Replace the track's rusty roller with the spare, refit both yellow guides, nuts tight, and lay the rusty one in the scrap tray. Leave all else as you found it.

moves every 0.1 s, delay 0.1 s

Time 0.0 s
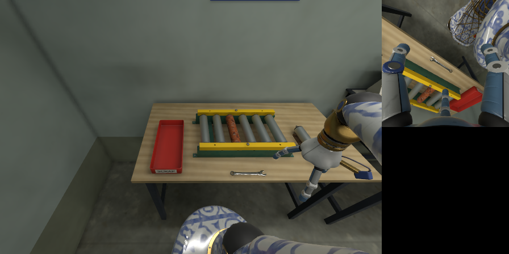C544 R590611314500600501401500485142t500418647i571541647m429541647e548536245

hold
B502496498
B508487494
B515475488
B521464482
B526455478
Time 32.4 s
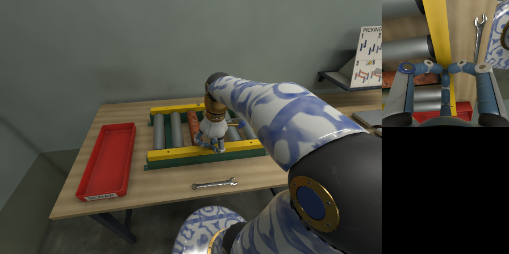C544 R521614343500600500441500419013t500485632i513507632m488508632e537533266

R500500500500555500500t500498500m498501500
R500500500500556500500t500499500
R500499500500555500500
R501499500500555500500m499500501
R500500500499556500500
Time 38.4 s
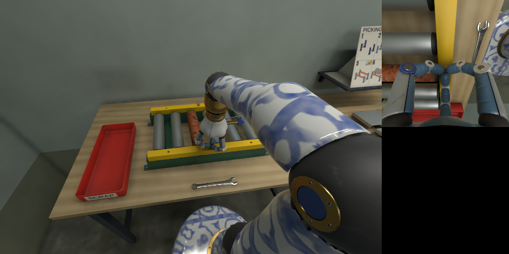C544 R521614343500600500464500407008t500488631i511506632m490506632e537533266

hold
Rt500506496i491495493m508494494
R500500500500501500500t500502499i497498498m503498498
R501500500500502500500t500499500i501500500m500501500
R501500500500502500500i501501500m499501500
R500500500500504500500t500498500i502501500m498501500
R500500500500511500500t500497500i502501500
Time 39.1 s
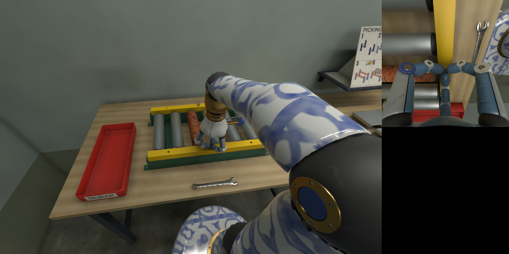C544 R521614343500600500461500408011t500486632i512506632m489507633e537533266

R500500500500522500500t500496500i503502500m497501500
R500500500500537500500
R500500500500549500500t500499500m497502500
R500500500500554500500i501501500
R500500500499556500500
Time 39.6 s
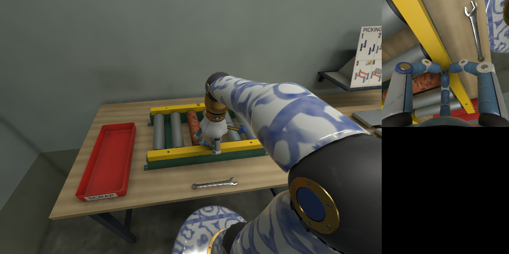C544 R521614343500600501420500440018t500483632i515508632m486508632e537533266

R500500500499556500500t500499500
R500500500500556499500t500499501
R500499500500555499500
R500499500500555500500
R500500500500556500500
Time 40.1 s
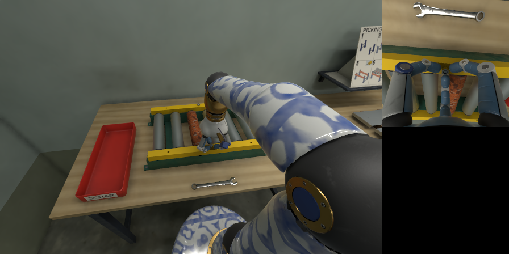C544 R521614343500600500412500548020t500482633i515509632m485509632e536532266

R500500500500556500500
R500500500500556500500
R500500500500556500500
R500500500500555500500
R501500500500555500500
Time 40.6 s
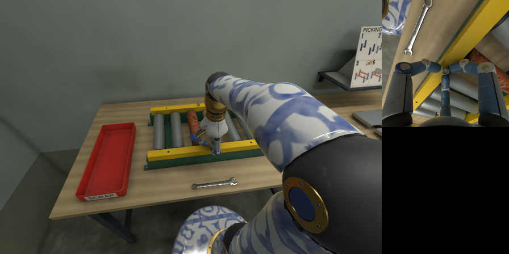C544 R521614343500600500498500600020t500482633i515509632m485509632e535532265

R500500500500556500500
R500499500500556499500
R500499500500555499500
R500500500500555500500
R500500500500556500500
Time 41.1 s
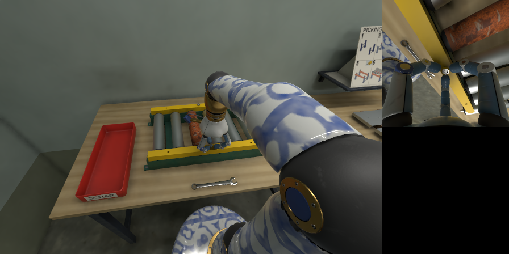C544 R521614343500600500585500552020t500482633i515509632m485509632e535532265

R500500500500556500500
R500500500500556499500
R500500500500556499500
R500500500500555500500
R500500500500551500500
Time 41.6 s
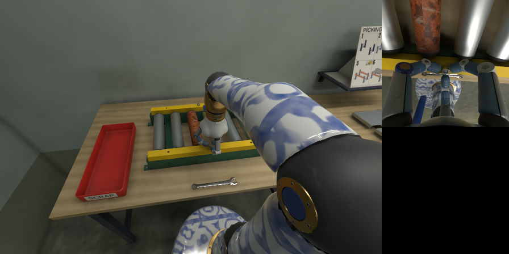C544 R521614343500600500588500452020t500482633i515509632m485509632e534533265

R500499500500533500500
hold
hold
hold
Rt500505500i496498500m504497500
R500500500500498500500
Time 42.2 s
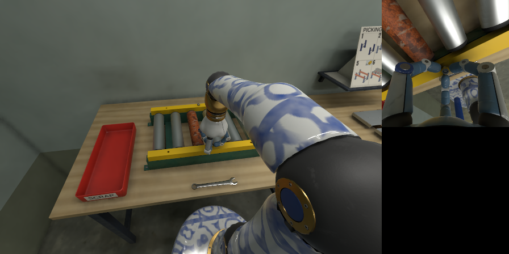C544 R521614343500600500563500422020t500482633i515509632m485509632e534533265

Rt500505500i496498500m504497500
R500500500500496500500t500505500i496497500m504498500
R500500500500488500500t500500499i500499500m504498500
R500500500500478500500t500502498i497498498m503499498
R500500500500464500500t500507494i490494492m509495492
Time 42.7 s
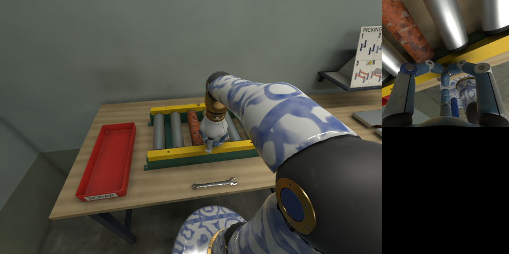C544 R521614343500600500573500431010t500487633i512507633m489506633e534533265

R500500500500451500500t500511492i485491487m514492487
R500500500500445500500t500512492i483490486m516491486
R500500500500445501500
R500500500500444501500
R500500500500444500500
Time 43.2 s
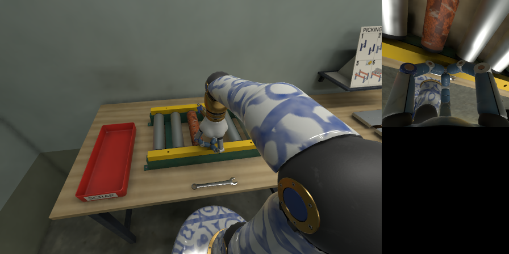C544 R521614343500600500598500517008t500489632i511506632m490506632e534532265

R500500500500444500500
R500500500500445501500
R500500500500445501500
R500500500500444500500
R500500500500444500500
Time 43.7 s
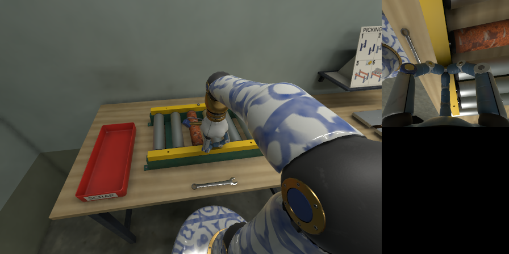C544 R521614343500600500534500594008t500489632i511506632m490506632e535532265

R500500500500444500500
R499500500500444500500
R499500500500445500500
R499500500500445500500
R500500500500444500500
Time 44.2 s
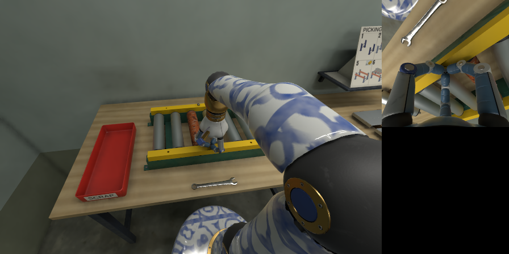C544 R521614343500600500436500577008t500489632i511506632m490506632e536533265

R500500500499444501500
R500500499499444500500
R499500499500444500500
R500500499500445501500
R500500499500445501500
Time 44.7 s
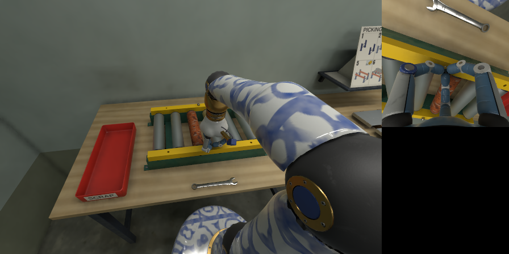C544 R521614343500600500402500482008t500489632i511506632m490506632e537532266

R500500500501444500500t500511493i483491485
R500500500501444500500
R500499499500448500500
R500498500500468500500
R500498500500489500500
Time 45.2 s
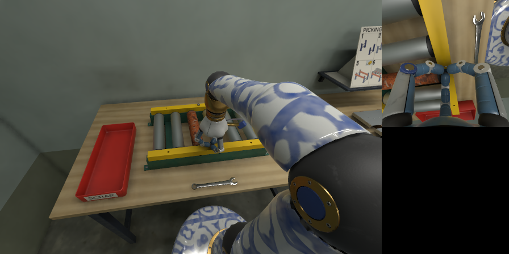C544 R521614343500600500460500408008t500488632i511506632m490506632e537533266

R500499500500498500500
Rt500507495i487493489m511493491
Rt500507496
hold
R500498500
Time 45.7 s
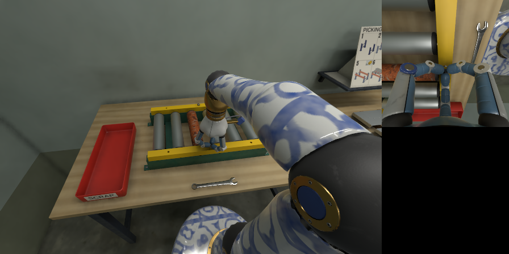C544 R521613343500600500464500407008t500488632i511506632m490506632e537533266

R500492500
R501487500500502500500
R506487497500512500500
R513491493500524500500
R519496490500533500500t500508495i486494489
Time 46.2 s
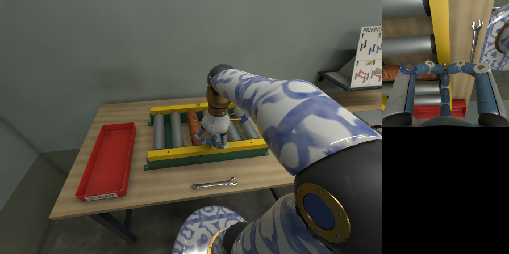C544 R523609342500600500452500412008t500488632i511506632m490506632e538533264

R521499489500539500500t500509494i485493487m513492489
R522501488499542500500t500510493i483492485m514491487
R523501488499542499500t500511493m515490487
R523501489499542499500
R522501488500542499500
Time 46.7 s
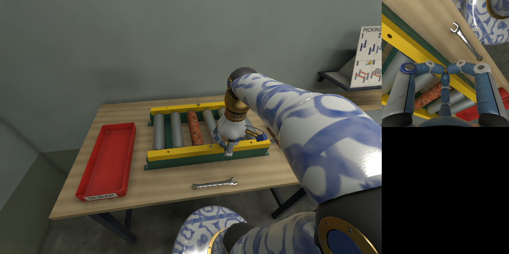C544 R536608336500600500403500476008t500488632i511506632m490506632e539533255

R522502488500542499500
R523501488500542500500
R523501489499542500500
R523501488499542499500
R522501488499541499500i482491484
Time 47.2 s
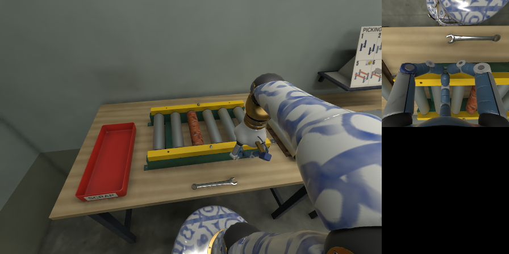C544 R547609330499600500411499545008t500488632i511506632m490506632e538534250

R522501488500541499500
R523502489500542499500
R522505489499541500500
R518518490499535500500
R514533492500527499500
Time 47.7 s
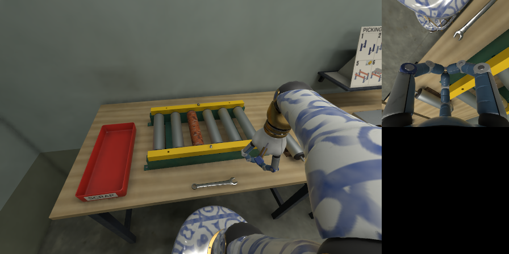C544 R560613323499600500473500596008t500488632i511506632m490506632e534535248

R508543495500515499500
R503546498
R500540500
R499531500
R499521500
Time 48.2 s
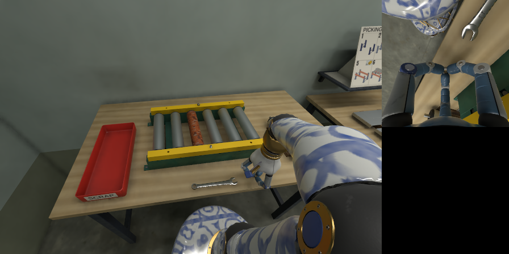C544 R562635322500600500486500599008t500488632i511506632m490506632e535533256

R500514500
hold
R500501500t500507495i486494488m511492491
Rt500507496i487494489m510493492
R500500500
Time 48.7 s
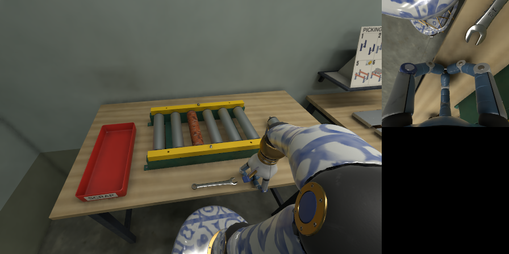C544 R562639322500600500486500599008t500488632i510506632m490506632e536533258

Rt500505497i490495492m508494494
R500500500500501500500t500502499i496498498m503498498
Rt500499500i501500500m500501500
Ri501501500m499501500
Rt500497500i502501500m498501500
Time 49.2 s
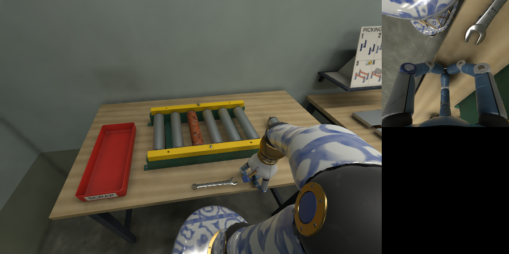C544 R562639322500600500487500599008t500488632i511506632m490506632e536533258

Rt500497500i503502500m497502500
Rt500494500i505503500m495503500
hold
hold
hold
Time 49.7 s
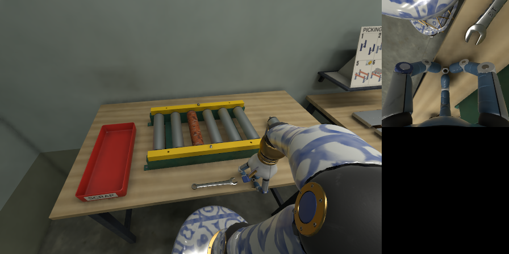C544 R562639322500600500487500599020t500482632i515509632m485509632e536533258

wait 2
R500489500
R500476500
R500464500
R500457501
R500451501
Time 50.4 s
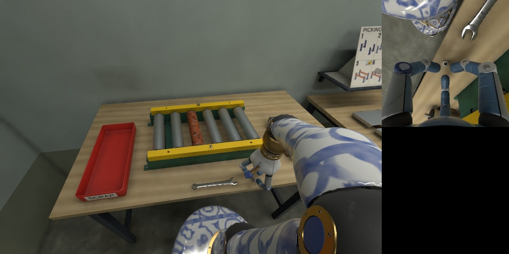C544 R562627322500600500487500599022t500481632i516509632m484509632e534534250

R499451503499502500500
R492460516499513500500
R483473530500525501500
R478487540500533501500
R475496544500538500500
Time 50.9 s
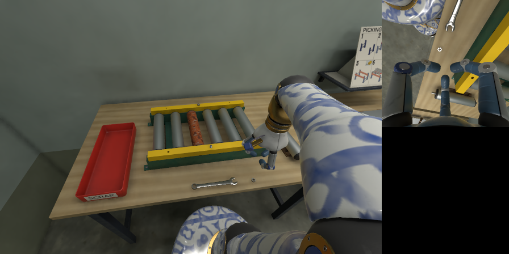C544 R557606330500600500512500599022t500481632i516510632m484509632e533533255

R474501546500539500500
R474502546500539500500
R474501546501540500500
R474501547501540500500
R473501547501540500500
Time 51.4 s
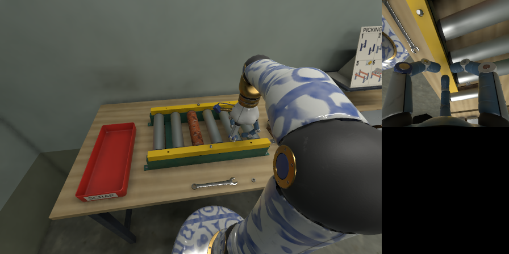C544 R543606354501600499575500566022t500481632i516510632m484509632e536533277

R473502547501539500500
R473502546502539500500
R474501546502540500500
R474501546501540500500
R474502546501539500500
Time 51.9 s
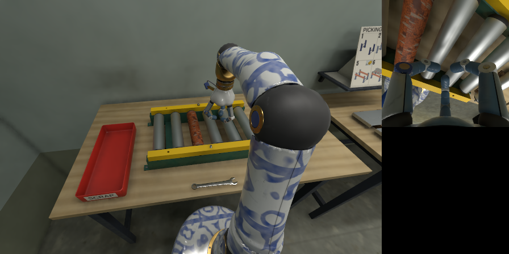C544 R529606379500600499600500498022t500481632i516510632m484509632e535540301

R473502546501539500500
R474502546501539500500
R475502543501537500500
R478503538501532500500
R484506528501523499500
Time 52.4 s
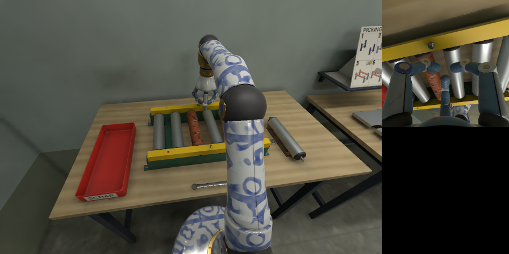C544 R517607400500600499579500439022t500481632i516510632m484509632e529553321

R490508517501515499500
R495506508501507500500
hold
hold
hold
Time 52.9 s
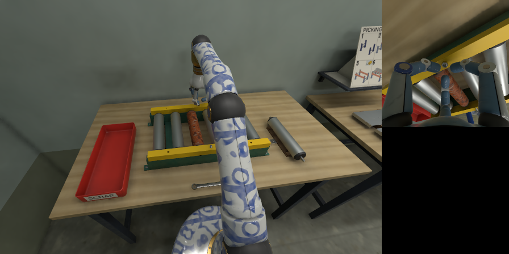C544 R512609409500600500562500421022t500481632i516510632m484509632e525562331

R499506500
R499511501
R500512501
R500509500
R500505499
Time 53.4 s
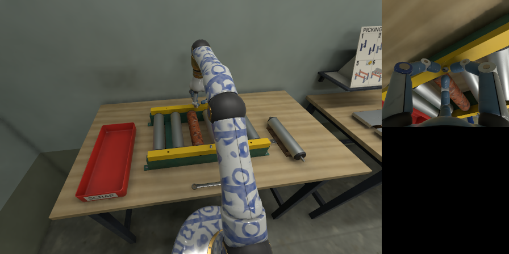C544 R512614409500600500562500421022t500481632i516510632m484509632e525562330

hold
hold
hold
R500500500500499500500t500505500i496498500m504498500
hold
R500500501500498500500t500505500
